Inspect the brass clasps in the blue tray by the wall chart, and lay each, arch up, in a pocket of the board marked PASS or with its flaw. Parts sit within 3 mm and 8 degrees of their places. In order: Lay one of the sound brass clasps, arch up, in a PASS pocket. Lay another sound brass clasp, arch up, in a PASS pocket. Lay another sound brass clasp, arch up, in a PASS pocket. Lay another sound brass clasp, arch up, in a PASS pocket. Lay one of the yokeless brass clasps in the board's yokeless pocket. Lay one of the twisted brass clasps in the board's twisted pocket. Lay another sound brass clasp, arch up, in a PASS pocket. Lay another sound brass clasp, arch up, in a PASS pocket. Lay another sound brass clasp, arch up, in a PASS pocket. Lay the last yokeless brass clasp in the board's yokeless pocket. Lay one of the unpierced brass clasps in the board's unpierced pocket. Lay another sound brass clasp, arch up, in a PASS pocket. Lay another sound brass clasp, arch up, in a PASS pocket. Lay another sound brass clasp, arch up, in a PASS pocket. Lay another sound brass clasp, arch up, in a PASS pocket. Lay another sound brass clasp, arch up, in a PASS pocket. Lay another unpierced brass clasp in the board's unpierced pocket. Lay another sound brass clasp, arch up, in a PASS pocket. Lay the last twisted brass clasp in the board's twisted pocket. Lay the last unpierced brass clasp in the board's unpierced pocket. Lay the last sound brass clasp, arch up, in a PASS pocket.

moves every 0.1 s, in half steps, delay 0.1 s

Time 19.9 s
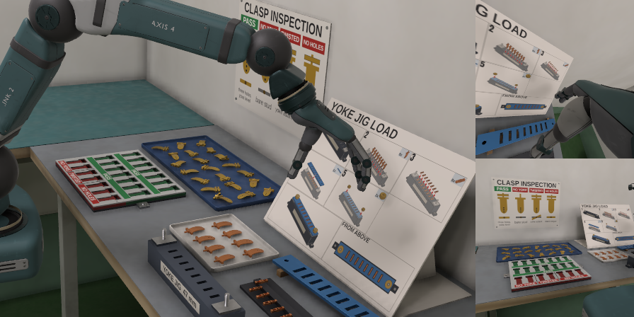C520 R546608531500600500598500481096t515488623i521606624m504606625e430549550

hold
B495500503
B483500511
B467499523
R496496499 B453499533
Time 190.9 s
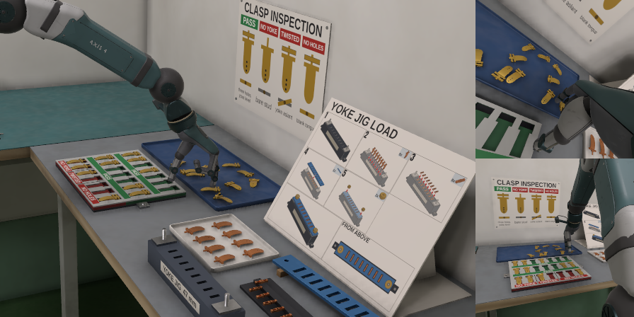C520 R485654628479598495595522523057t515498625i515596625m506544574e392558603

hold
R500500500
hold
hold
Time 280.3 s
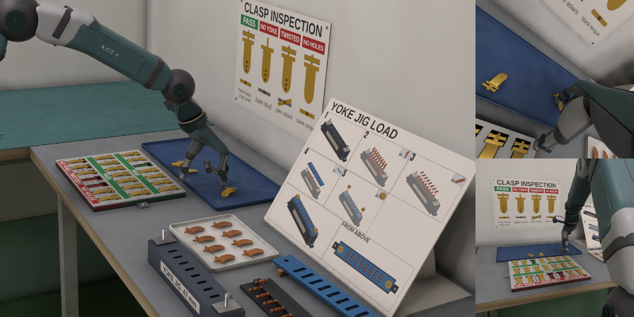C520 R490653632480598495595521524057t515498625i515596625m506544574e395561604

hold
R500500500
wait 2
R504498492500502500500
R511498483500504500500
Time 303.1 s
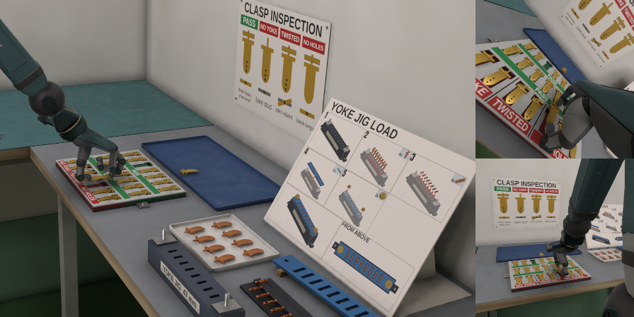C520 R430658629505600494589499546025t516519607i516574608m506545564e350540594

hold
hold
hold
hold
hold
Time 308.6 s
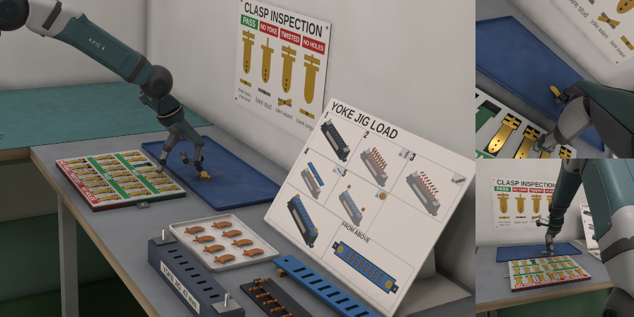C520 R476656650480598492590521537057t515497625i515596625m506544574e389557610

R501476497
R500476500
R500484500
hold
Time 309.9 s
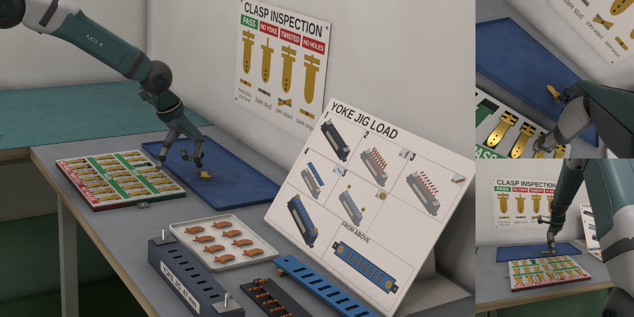C520 R475653648481598492591521536057t515497625i515596625m506544574e387556609

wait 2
R498510501
R498518501
R498518501
R503510501
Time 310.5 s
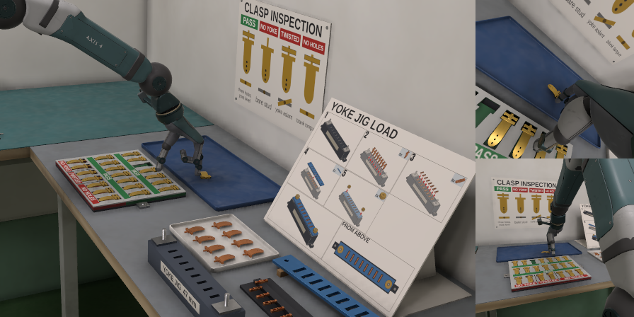C520 R475656648480598492591521536057t515497625i515596625m506544574e388557609

R514504504
R530502506500502500500
R537502510
R536500513
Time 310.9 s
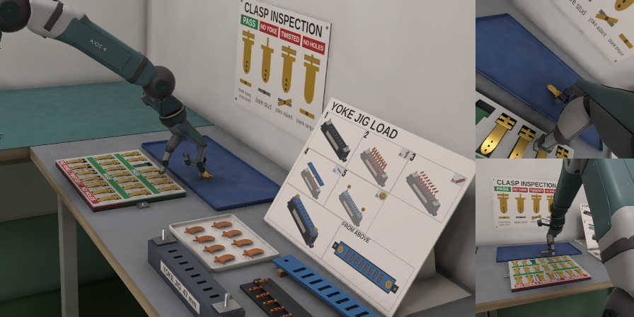C520 R479657649480598492591521536057t515497625i515596625m506544574e392560611

R532500518
R531500523499498498500
R526500527499496498500
R523498530
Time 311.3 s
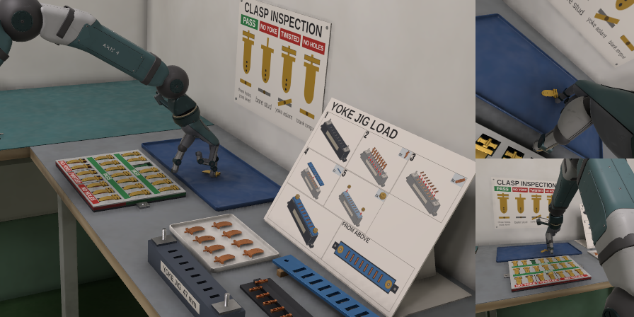C520 R486657653480598492591521536057t515497625i515596625m506544574e396565613

R518498534500496500500
R515498535500496500500
R509494525501498497500
R505488513504502494500t500505500i500494500
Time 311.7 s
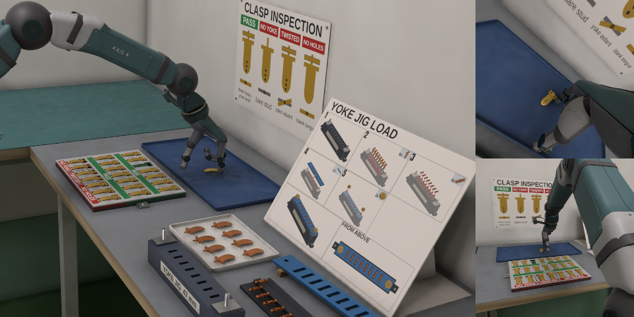C520 R489657660481598492590521539057t515497625i515596625m506544574e399568616

R509492514509506488500t501509496i501488490
R518504521514510485500t500511490i500489488
R524518526516512484500t500512484i501491484
R523526524516510484500t500507489i500497493
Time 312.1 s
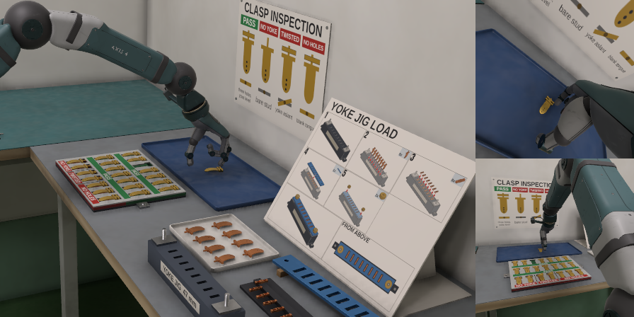C520 R492656664489599500593511535039t516509618i515582615m506544574e398568617

R515526518512508487500t500505492i500497495
R508518510509506490500t500502498i500498500m500500499
R504508505506504494500t500501498i500499498m500500501
Rm500500501
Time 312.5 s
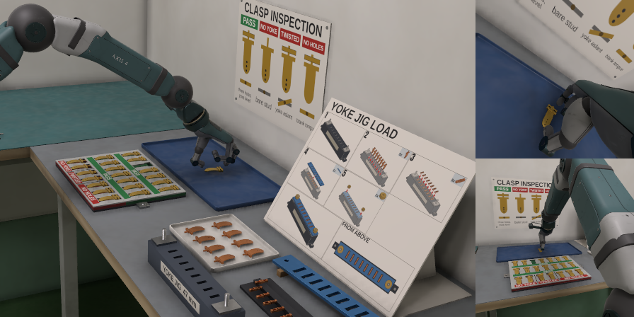C520 R496661667497600508595501531030t516515608i516578609m506544574e399569617

hold
hold
Rm500500499
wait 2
R499510498503504501500
R499518498505506502500
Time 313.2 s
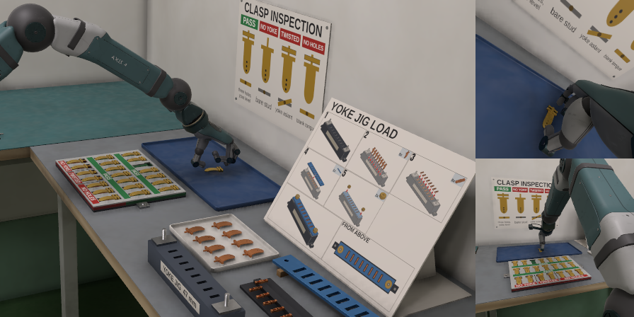C520 R496661667497600509595500530030t516516607i516578607m506544574e399569617

R500518500
R500512500
R500506500500500500500
hold
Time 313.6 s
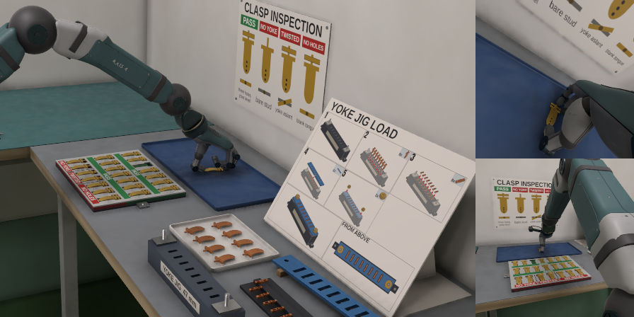C520 R496664667497599511596500528030t516516607i516578607m506544574e400570618

Rt501503499i501495500
Rt501504499
Rt501505499i501495500
Rt500501500i499500500
Rt500502500i500498500m500500499
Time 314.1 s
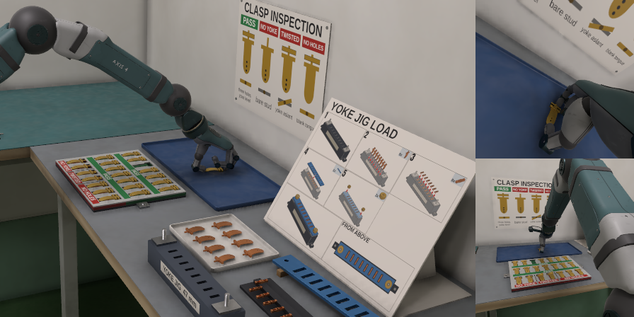C520 R496664667497599511596500528026t517518606i517574608m506544574e400570618

Rt500504499i501496499m500500497
hold
Rm500500497
Ri500496499m500500497
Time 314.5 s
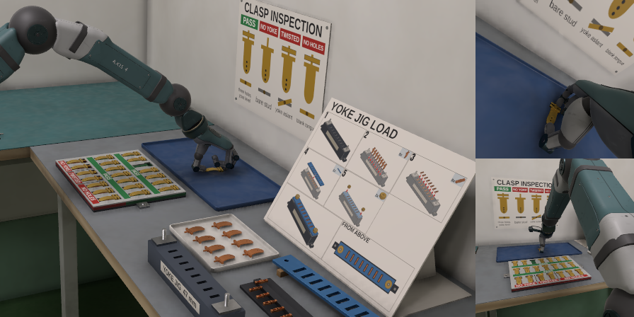C520 R496664667497599511596500528025t517519607i517574607m506544571e400570618

Rm500500497
Rm500500497
R500500500
R498492501m500500497
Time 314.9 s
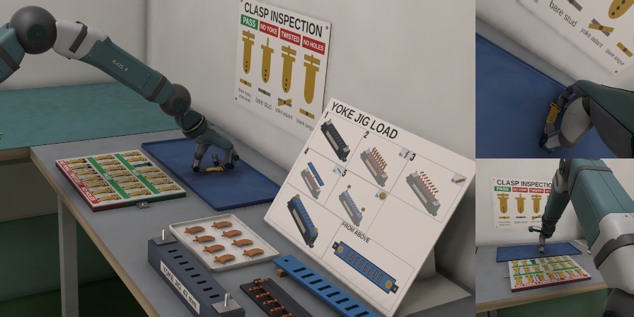C520 R496664667497599511596500528025t517519607i516574607m506544567e400570618

R496482499
R480472498497496499500
R461468497497494499500
R433476496497492499500
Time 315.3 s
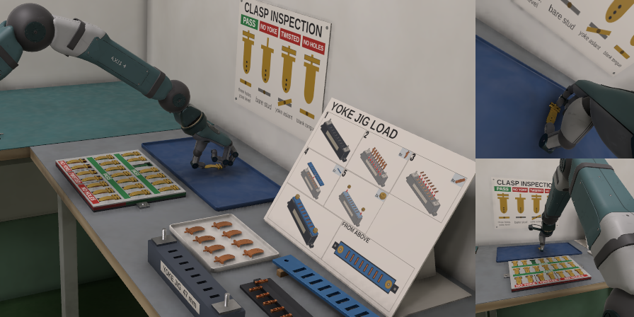C520 R493660667497599510596500530025t517519607i516574608m506544565e396566616

R411486495497490499500
R399494495498490501500
R394498495498490501500
R394500495496488501500
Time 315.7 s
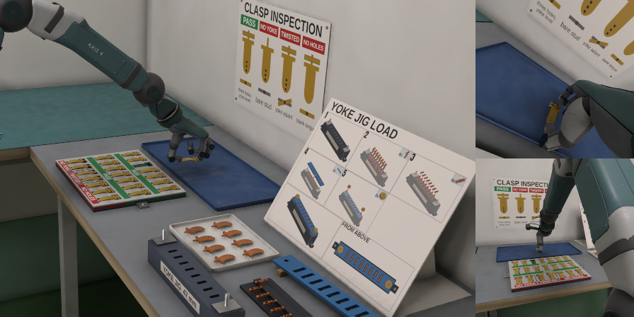C520 R475657666498600508593499535025t517519607i516574608m506544565e384555613

R401500495496488501500
R416502496498488501500
R431504497497490499500
R455508499498492501500
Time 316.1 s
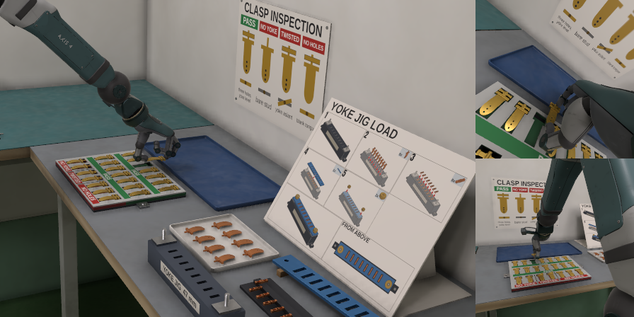C520 R454658664498600506590499544025t517519607i516574608m506544565e373549610

R475510502
R490508501
R496504501
hold
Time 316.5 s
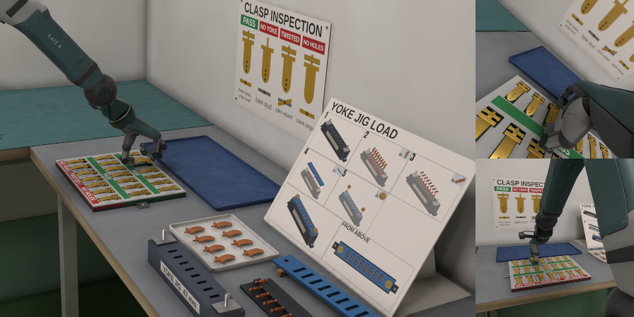C520 R451659664497600505589500545025t517519607i516574608m506544565e372548610

hold
hold
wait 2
R502504499
R503508497
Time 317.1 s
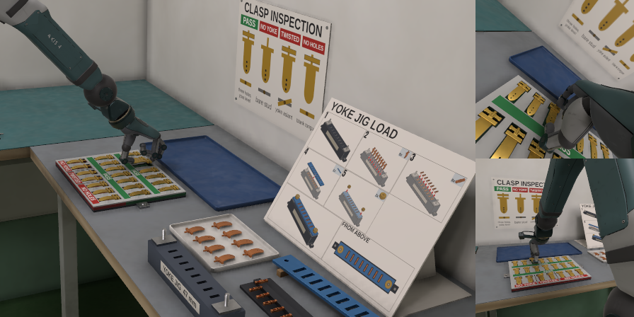C520 R451660664497600505589500545025t517519607i516574608m506544565e373548610

R503510497
R499508498t499502499i500497499
R500504500t500501500i500499500
Rt500499500i500501500
